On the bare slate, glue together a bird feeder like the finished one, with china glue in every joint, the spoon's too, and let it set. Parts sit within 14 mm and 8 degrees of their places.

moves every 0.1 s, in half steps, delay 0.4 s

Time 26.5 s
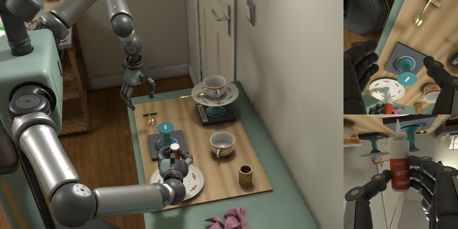C537 R486755525501526597400500501026t500477645i523519646m500521646r477520647e431687418 L454742595500600500585500553076t500548645i523455647m500454647r477454646e430642660

hold
hold
R497498501
R498500499
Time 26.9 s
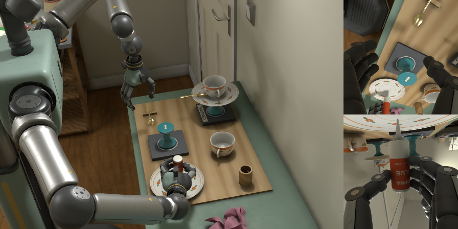C537 R487759519501526597400500501026t500477645i523519646m500521646r477520647e430688418 L454742595500600500585500553076t500548645i523455647m500454647r477454646e430642660

R500504500
R500508500
R501508498
R501508498
R500508500
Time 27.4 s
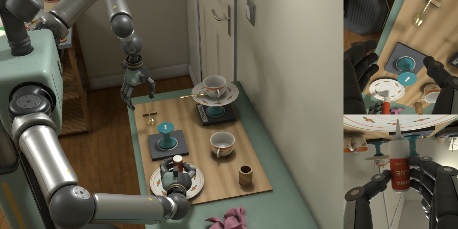C537 R487759519501526597400500501026t500477645i523519646m500521646r477520647e430688418 L454742595500600500585500553076t500548645i523455647m500454647r477454646e430642660

R499508502
R497510501
R497498501
R497496501
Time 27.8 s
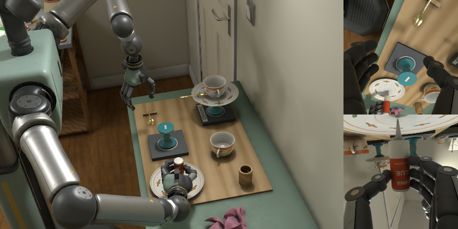C537 R488761518501526597400500501026t500477645i523519646m500521646r477520647e431689419 L454742595500600500585500553076t500548645i523455647m500454647r477454646e430642660

Ri500497500
hold
hold
hold
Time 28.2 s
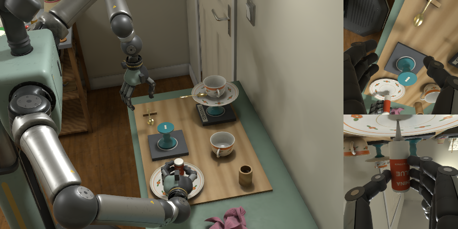C537 R488762518501526597400500501026t500477645i523519646m500521646r477520647e431690419 L453742595500600500585500553076t500548645i523455647m500454647r477454646e430642660

R491496500
R483496498
R479498498
R478496500
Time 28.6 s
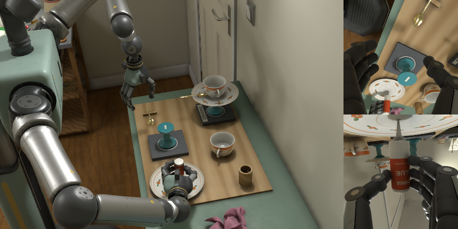C537 R488762518501526597400500501026t500477645i523519646m500521646r477520647e431690419 L454742595500600500585500553076t500548645i523455647m500454647r477454646e430642660

R466490501
R453486501
R445492503
R445498503
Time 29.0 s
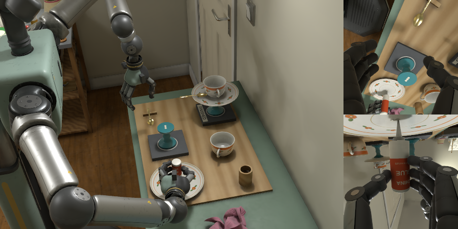C537 R485762518501526597400500501026t500477645i523519647m500521646r477520646e429689418 L454742595500600500585500553076t500548645i523455647m500454647r477454646e430642660

R463506502
R487508500
R501506494
R502502487
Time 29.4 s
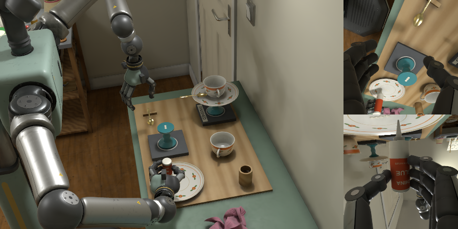C537 R478760518501526597400500502026t500477645i523519647m500521646r477520646e423688415 L454742595500600500585500553076t500548645i523455647m500454647r477454646e430642660

R501498485
R499494484
R499478488
R499464493
